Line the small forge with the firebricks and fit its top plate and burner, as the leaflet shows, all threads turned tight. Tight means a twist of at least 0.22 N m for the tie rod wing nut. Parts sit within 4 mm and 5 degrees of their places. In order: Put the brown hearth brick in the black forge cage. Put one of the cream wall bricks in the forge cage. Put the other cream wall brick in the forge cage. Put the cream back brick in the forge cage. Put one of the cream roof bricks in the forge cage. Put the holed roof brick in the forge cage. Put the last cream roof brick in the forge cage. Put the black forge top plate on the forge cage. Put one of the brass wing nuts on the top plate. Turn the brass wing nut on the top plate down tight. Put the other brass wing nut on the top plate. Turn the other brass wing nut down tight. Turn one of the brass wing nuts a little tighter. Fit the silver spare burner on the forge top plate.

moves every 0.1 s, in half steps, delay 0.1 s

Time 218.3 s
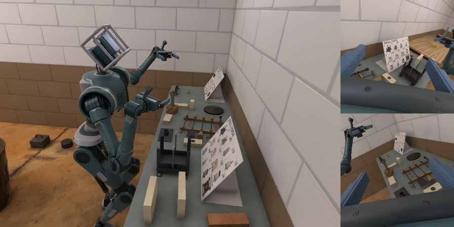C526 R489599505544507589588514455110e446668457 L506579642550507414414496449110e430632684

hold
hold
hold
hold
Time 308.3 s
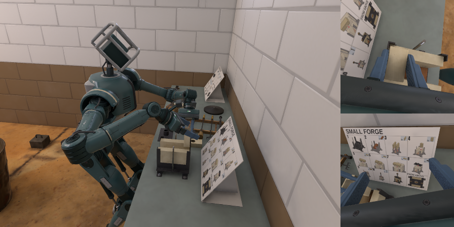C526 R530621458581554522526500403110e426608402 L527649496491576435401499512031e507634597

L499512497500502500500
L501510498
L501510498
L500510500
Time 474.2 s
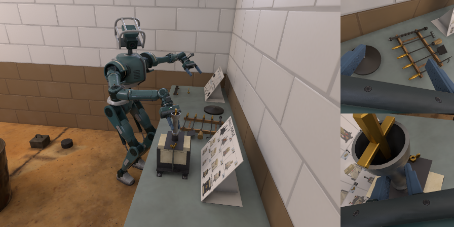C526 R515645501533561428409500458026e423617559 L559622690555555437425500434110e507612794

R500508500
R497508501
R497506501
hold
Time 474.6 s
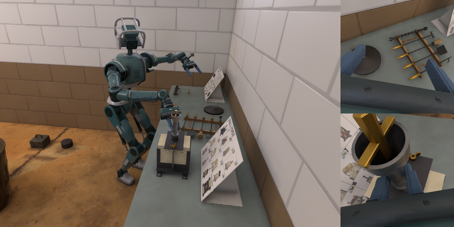C526 R515647501533561428409500458026e423618559 L559622690555555437425500434110e507612794

hold
R500498500500500500500
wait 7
R500500500500500500513
hold
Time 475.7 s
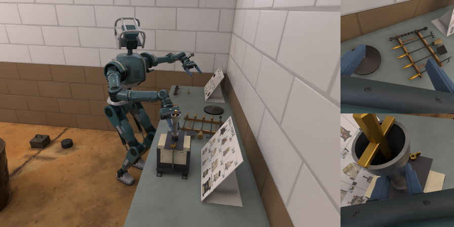C526 R515647501534561428409500458026e423618559 L559622690555555437425500434110e507612794

hold
hold
R498502506
R490504520
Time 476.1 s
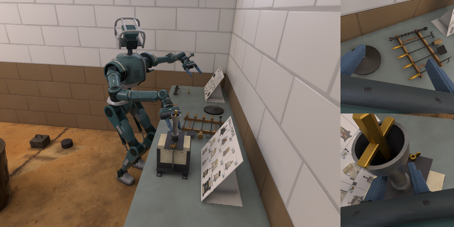C526 R515647501534561428409500458039e423618559 L559622690555555437425500434110e507612794

R481506536500502500508
R479498547
R477488551501500503532
R474472559
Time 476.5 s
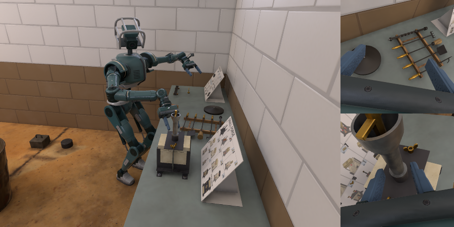C526 R512647508533561428409500458047e418618558 L559622690555555437425500434110e507612794

R471462566500500500540
R470458568500500500535
R472460562502500501536
R481468546
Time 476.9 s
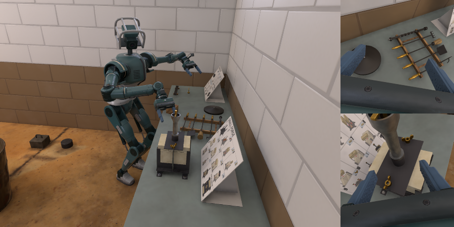C526 R505640521533561428409500458083e412616556 L559622690555555437425500434110e507612794

R487480531
R494492515
hold
hold
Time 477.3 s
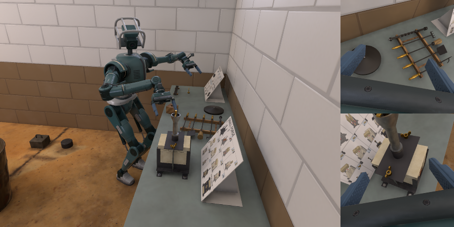C526 R502635528533561428409500458110e410615556 L559622690555555437425500434110e507612794

hold
hold
R502500501
hold
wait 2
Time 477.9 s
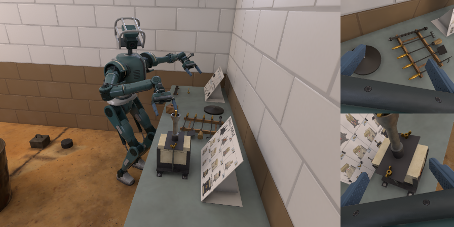C526 R502635528533562429409500458110e410615556 L559622690555555437425500434110e507612794

hold
hold
hold
hold
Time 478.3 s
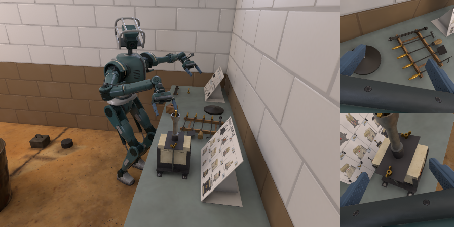C526 R502635528533562428409500458110e410615556 L559622690555555437425500434110e507612794

hold
hold
hold
hold
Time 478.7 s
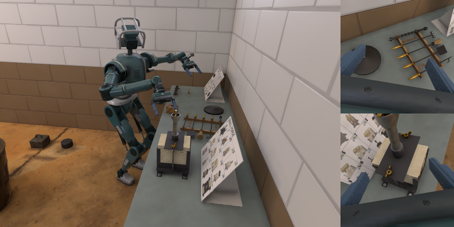C526 R502635528533562428409500458110e410615556 L559622690555555437425500434110e507612794

done
